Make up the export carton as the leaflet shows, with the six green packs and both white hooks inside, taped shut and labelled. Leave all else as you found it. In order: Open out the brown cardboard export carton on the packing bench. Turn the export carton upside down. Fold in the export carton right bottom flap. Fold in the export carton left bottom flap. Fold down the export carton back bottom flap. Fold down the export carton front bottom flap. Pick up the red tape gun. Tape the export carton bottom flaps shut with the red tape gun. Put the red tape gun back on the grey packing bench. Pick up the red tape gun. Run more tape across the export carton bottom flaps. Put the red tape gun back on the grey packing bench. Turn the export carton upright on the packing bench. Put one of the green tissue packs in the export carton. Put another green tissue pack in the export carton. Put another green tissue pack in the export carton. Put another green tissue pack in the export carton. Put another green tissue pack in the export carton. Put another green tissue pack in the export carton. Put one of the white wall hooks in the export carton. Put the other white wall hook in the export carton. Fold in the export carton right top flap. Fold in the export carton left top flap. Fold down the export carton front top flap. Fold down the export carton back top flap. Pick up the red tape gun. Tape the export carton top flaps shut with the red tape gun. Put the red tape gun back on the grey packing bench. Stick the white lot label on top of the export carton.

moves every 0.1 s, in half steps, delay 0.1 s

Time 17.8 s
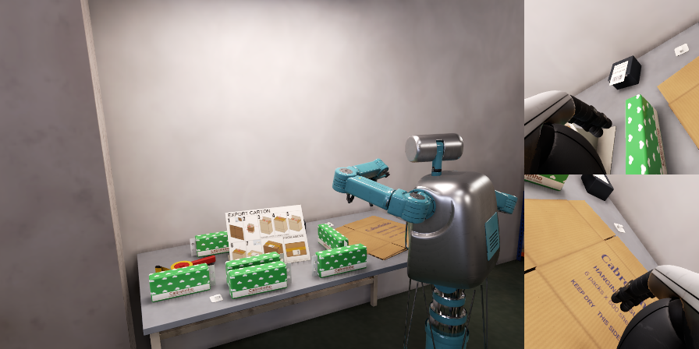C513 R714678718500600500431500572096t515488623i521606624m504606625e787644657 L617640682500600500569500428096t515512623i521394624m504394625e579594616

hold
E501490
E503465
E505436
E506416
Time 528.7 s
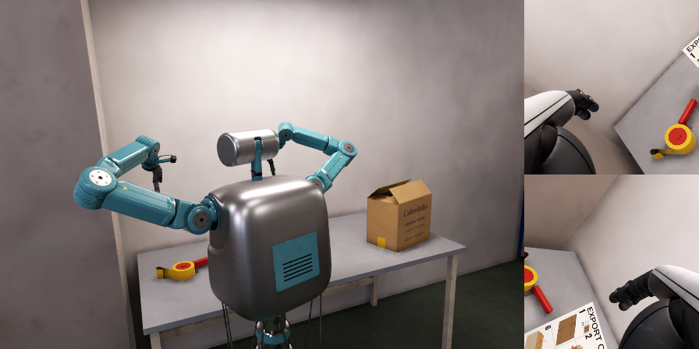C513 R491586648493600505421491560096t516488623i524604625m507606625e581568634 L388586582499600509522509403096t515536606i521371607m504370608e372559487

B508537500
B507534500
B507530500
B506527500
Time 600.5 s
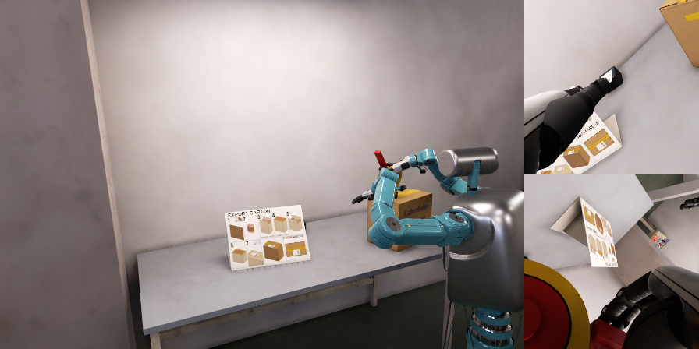C513 R657602709448508585421532448015t507530623i524558625m507562625e750630707 L607633616497600509534509406030t555396575i527356597m504347602e592619528

hold
Rt511526490
R500500502498500502500
R502498504498500504500
R505496509495500508500t512527490m498486493
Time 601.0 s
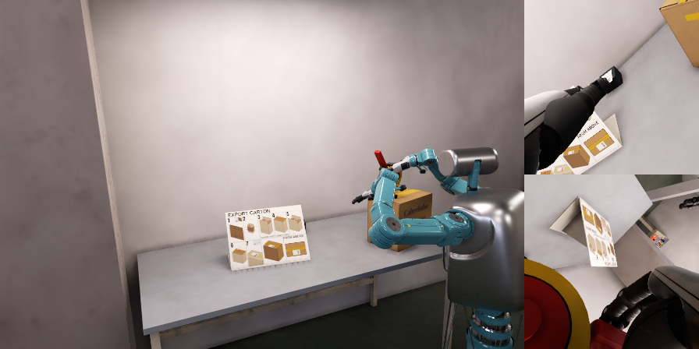C513 R657602709447508585421531448015t508530623i523558625m507562625e750630707 L607633616497600509534509406030t555396575i527356597m504347602e592619528

R509494513493500511500
R511494513493500511500t513527490i498486494
R511496511493500511500
R507498507493500509500t514527490
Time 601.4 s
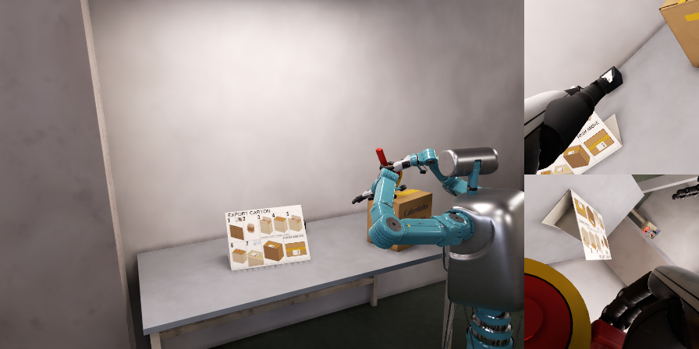C513 R659600712447508584419523447015t508529623i524557625m506562625e753632707 L607633616497600509534509406030t555396575i527356597m504347602e592619528

R506498505495500506500t515527490
hold
Rt516528490
R500502502
hold
R500502500498500502500
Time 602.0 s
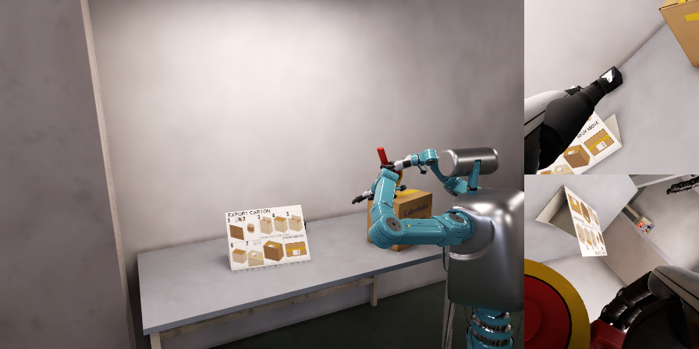C513 R660600712447508584418519446015t509529623i524557625m506562625e755633707 L607633616497600509534509406030t555396575i527356597m504347602e592619528

R496502498t517528489i497486494m500485493
R490502495
R483502492t518529489
R477502488
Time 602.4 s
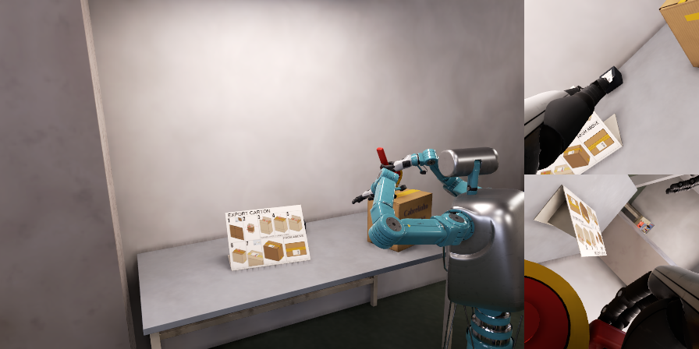C513 R659600712447509584418519446015t510529623i524557625m508562625e754633707 L607633616497600509534509406030t555396575i527356597m504347602e592619528

R473502483
R471502483t518529489
R473502483
R475502486
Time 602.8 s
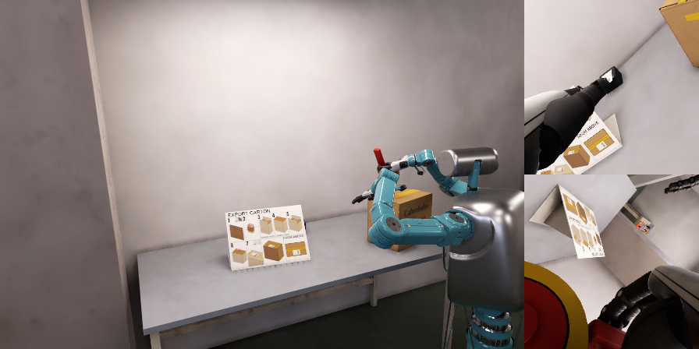C513 R654600708447508584418519446015t510529624i524557625m508562625e748632707 L607633616497600509534509406030t555396575i527356597m504347602e592619528

R481500490
R487502493t519529488i496485494m497484492
hold
hold
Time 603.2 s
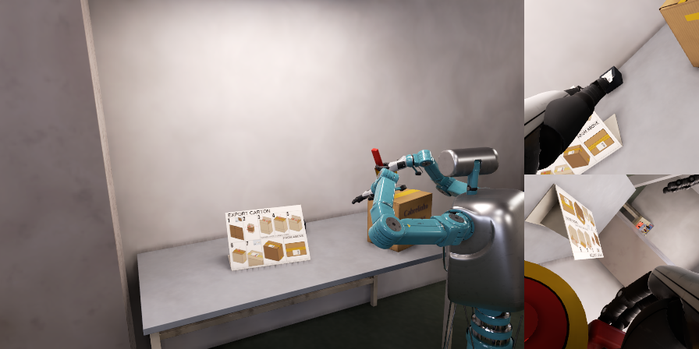C513 R650600706447508584418519446015t510529624i524557625m506562625e744631707 L607633616497600509534509406030t555396575i527356597m504347602e592619528

Ri497486494m500485493
hold
hold
R496504500
R494504497
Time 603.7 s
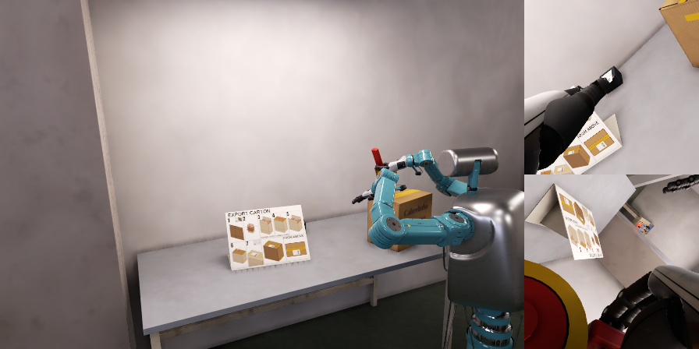C513 R650600706447508584418519446016t512528624i523557625m506561625e743631707 L607633616497600509534509406030t555396575i527356597m504347602e592619528

R490504495500500500500
R485506493500500498500
R481506488503500494500
R479508486507500491500
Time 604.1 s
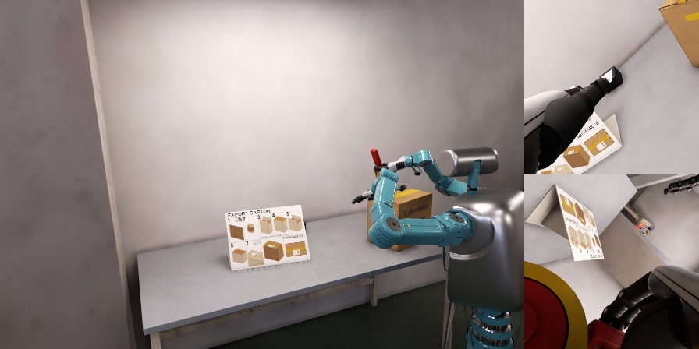C513 R649600705447508584418521446016t512528624i523557625m507561625e741631706 L607633616497600509534509406030t555396575i527356597m504347602e592619528

R479510484509500487500
R481510486507500487500
R485508489505500490500
R491506493503500494500
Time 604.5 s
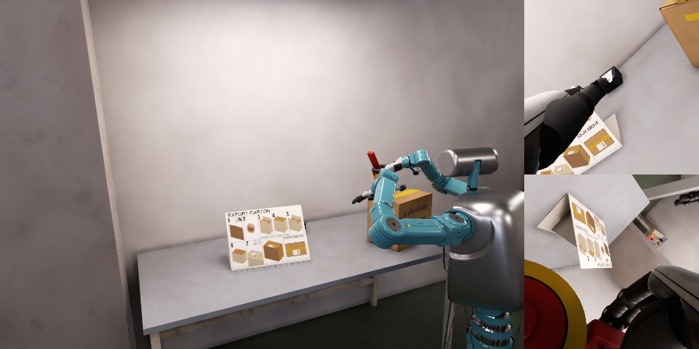C513 R645601702447508585421532448016t512528624i523557625m507561625e736627705 L607633616497600509534509406030t555396575i527356597m504347602e592619528

hold
R498502500500500500500
hold
hold
